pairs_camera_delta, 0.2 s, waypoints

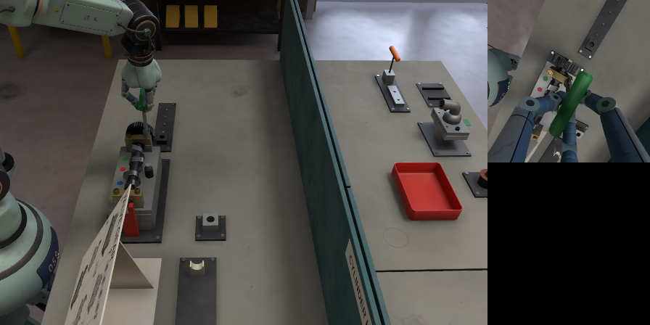R -260 -148 1227, -11 64 76, 99 5 10, 4, tips 0 -11 147, 10 6 147, -5 5 146. Base. Camera 977, 3 -73 -68

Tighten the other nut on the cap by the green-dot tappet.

position x=-2 y=+1 z=-1 rotation rx=-0.8 ry=+20.9 rz=+19.4 grip=-4 thumb thumb_x=+1 thumb_y=+14 thumb_z=-8 index index_x=-12 index_y=-13 index_z=-9 middle middle_x=+4 middle_y=-3 middle_z=-2 | base forward=+0 left=+0 turn_left=+0.0
